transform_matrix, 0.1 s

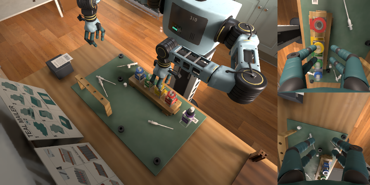R 408 -364 1025, 0 0 -100, -97 -26 0, 42, tips 18 -29 131, 19 29 131, -19 30 131, -19 -30 130. L 343 62 978, 0 -1 -100, 100 6 0, 34, tips 18 25 131, 19 -26 131, -19 -25 131, -19 24 131. Base. Camera 793 360 1659, -40 -40 -83, -71 70 1
right matrix: 0.258 -0.966 -0.002 0.408 -0.966 -0.258 0.004 -0.364 -0.005 0.001 -1.000 1.025; gripper: 0.042; thumb: 0.018 -0.029 0.131; index: 0.019 0.029 0.131; middle: -0.019 0.030 0.131; ring: -0.019 -0.030 0.130
left matrix: -0.055 0.998 0.001 0.343 0.998 0.055 -0.013 0.062 -0.013 0.000 -1.000 0.978; gripper: 0.034; thumb: 0.018 0.025 0.131; index: 0.019 -0.026 0.131; middle: -0.019 -0.025 0.131; ring: -0.019 0.024 0.131
base: 0.000 0.000 0.000

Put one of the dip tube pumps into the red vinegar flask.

right matrix: 0.258 -0.966 -0.003 0.409 -0.966 -0.258 0.003 -0.363 -0.004 0.002 -1.000 1.025; thumb: 0.019 -0.030 0.131
left matrix: -0.219 0.976 0.002 0.403 0.976 0.219 -0.012 0.083 -0.012 -0.001 -1.000 0.954; gripper: 0.027; thumb: 0.018 0.022 0.130; index: 0.019 -0.022 0.131; middle: -0.019 -0.020 0.130; ring: -0.019 0.020 0.130
